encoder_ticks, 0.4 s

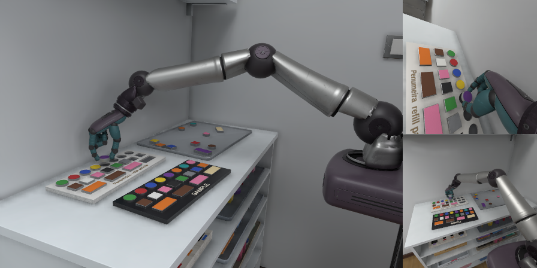R joints -8 67 35 44 -14 43 -32, 724 326 40, 0 0 -100, 59 80 0, 14, tips 15 27 124, 15 67 125, 7 45 63, -10 43 56, -22 41 51. Torso joints 575. Base. Camera 36 931 362, 50 -83 -27, -85 -53 5
1958,2805,2447,2545,1889,2540,1689,14,15,27,124,15,67,125,7,45,63,-10,43,56,-22,41,51,575,0,0,2048

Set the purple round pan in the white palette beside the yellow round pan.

1962,2812,2450,2548,1891,2529,1683,0,16,39,121,17,55,122,7,45,64,-10,43,55,-21,41,51,575,0,0,2048
